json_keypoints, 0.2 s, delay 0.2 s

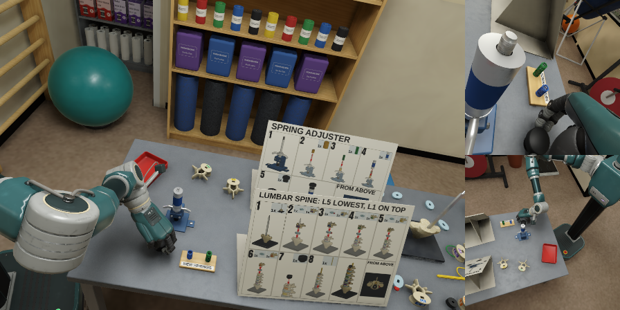R 491 -214 31, 0 1 -100, 61 -79 0, 37, tips 14 20 124, 24 71 126, 7 73 125, -10 43 56, -22 42 51. Base. Camera 426 -710 846, 31 67 -67, 95 -27 16
{"arm": {"points": [490.6, -214.6, 150.8, 473.8, -191.2, 30.9, 508.6, -235.9, 30.7], "thumb": [13.9, 20.4, 124.3], "index": [24.4, 71.2, 125.6], "middle": [6.6, 72.9, 125.3], "ring": [-10.0, 43.4, 55.8], "little": [-22.1, 41.8, 50.9]}, "base": [0.0, 0.0, 0.000]}

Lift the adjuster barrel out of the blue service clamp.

{"arm": {"points": [487.9, -210.9, 214.9, 476.8, -180.5, 94.9, 511.8, -235.0, 95.3], "thumb": [14.9, 16.2, 124.3], "index": [24.3, 76.6, 125.6], "middle": [6.6, 76.1, 125.3], "ring": [-9.9, 39.4, 63.3], "little": [-20.9, 38.3, 57.2]}, "base": [0.0, 0.1, 0.000]}
